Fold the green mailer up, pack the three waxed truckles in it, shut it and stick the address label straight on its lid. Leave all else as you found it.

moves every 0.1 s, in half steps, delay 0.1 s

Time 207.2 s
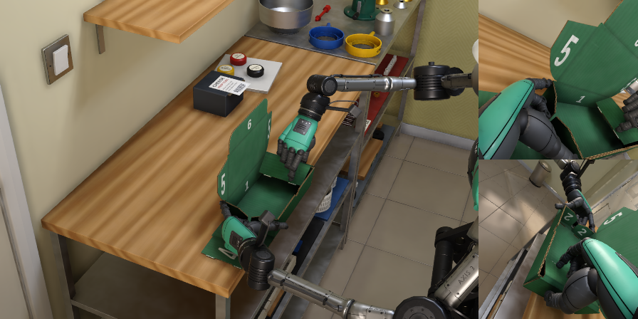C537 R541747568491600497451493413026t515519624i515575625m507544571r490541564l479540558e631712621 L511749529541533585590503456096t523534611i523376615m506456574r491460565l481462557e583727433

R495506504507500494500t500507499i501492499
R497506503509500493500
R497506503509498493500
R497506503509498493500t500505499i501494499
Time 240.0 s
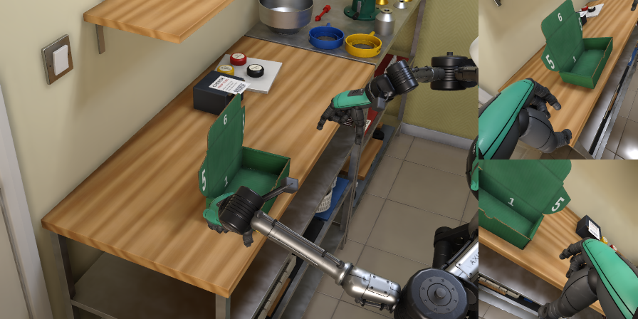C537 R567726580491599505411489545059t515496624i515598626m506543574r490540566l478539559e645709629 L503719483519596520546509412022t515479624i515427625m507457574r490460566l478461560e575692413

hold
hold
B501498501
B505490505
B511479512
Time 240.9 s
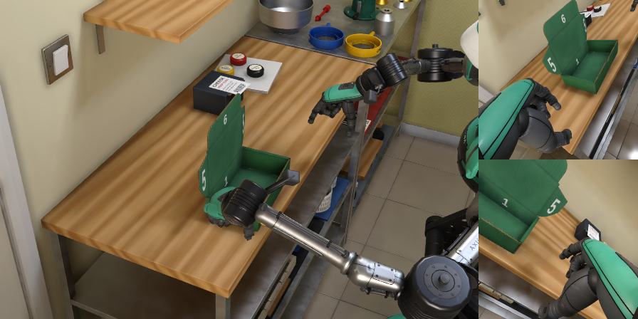C537 R561725590490599505409489540059t515496624i515598626m506543574r490540566l478539559e636709643 L503719489518596521551509414022t515479624i515427625m507457574r490460566l478461560e578692423

B530447532
B528450531
B525455527
B520463522
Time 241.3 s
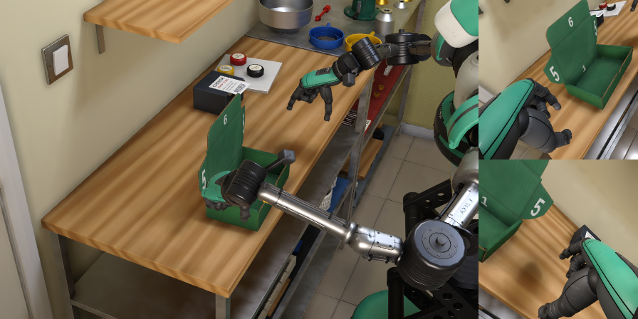C537 R548726607490599503406490531059t515496624i515598626m506543574r490540566l478539559e619709666 L501719501516596522559509420022t515479624i515427625m507457574r490460566l478461560e582692442

B514474516
R502496493 B507486509
hold
hold
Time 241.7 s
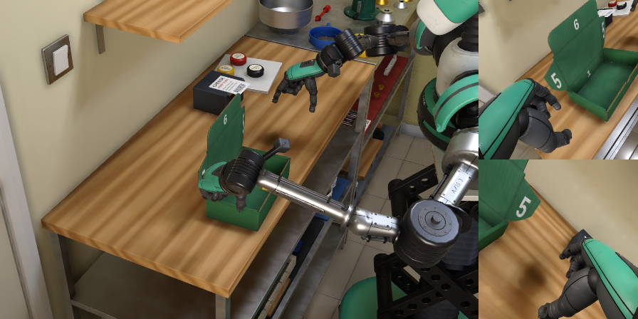C537 R541726616490599503404490526059t515496624i515598626m506543574r490540566l478539559e609709678 L499719508515596523563508423022t515479624i515427625m507457574r490460566l478461560e583692452

hold
hold
hold
hold
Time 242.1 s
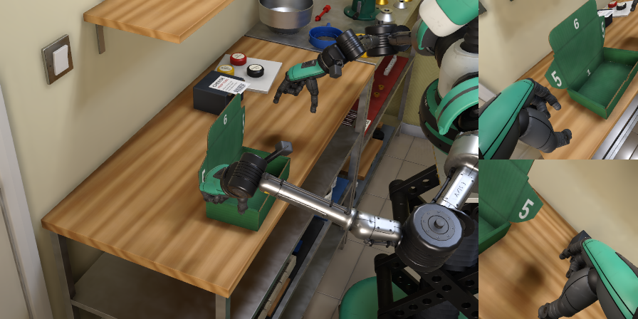C537 R542725614490599503404489526059t515496624i515598626m506543574r490540566l478539559e609709678 L499719506515596523563509423022t515479624i515427625m507457574r490460566l478461560e583692451

hold
hold
R491500519500502500500t500503500i500498500
R479502543502504499500t500505500i500496500
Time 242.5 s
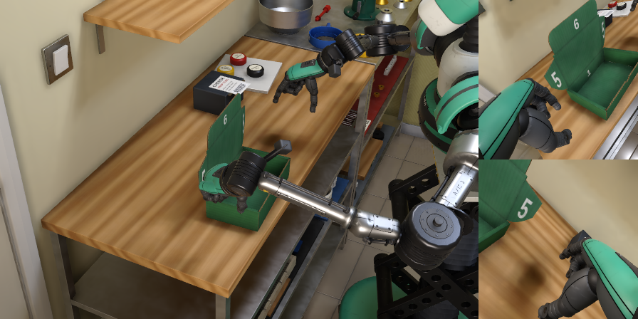C537 R542725614490599503404489526059t515496624i515598626m506543574r490540566l478539559e609709678 L499719507515596523563509423022t515479624i515427625m507457574r490460566l478461560e583692452

R463506575503506497500t500505500
R449506600503510497500i500497500
R442506616503512497500t500502500i500499500
R438508624503512497500t500510501i500491501m500500498r500500498l501500499
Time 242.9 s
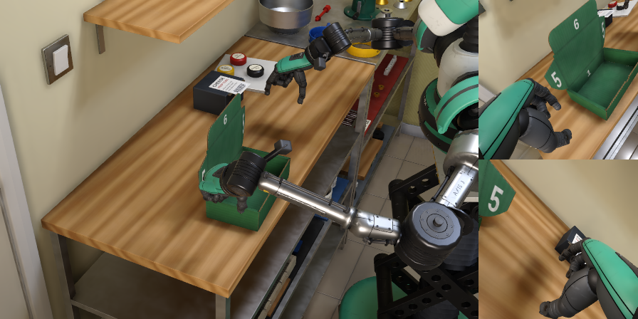C537 R534727630492600505405491531052t515502624i515593626m506543574r490540566l478539559e615705683 L499719507515596523563509423022t515479624i515427625m507457574r490460566l478461560e583692452

R436508626506512498500t500501500i500501500m500500501r499500500l501500500
R436508626506512498500t500507500i500494500m500500499r500500499l500500499e505482509
R436506626506514498500t500495499i500503499m500500501r500500501l500500501e492486502
R436506626506514498500
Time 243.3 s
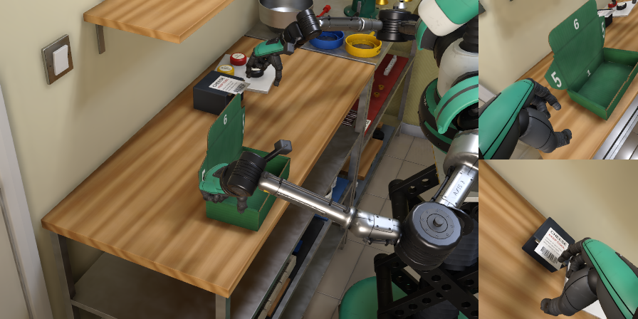C537 R521729657495599509408492539045t515506625i515590626m506543574r490540565l479539559e618700686 L499719507515596523563509423022t515479624i515427625m507457574r490460566l478461560e583692452

R436508626506512498500
R436510624506512498500
R436508620506512498500
R442512610506512498500
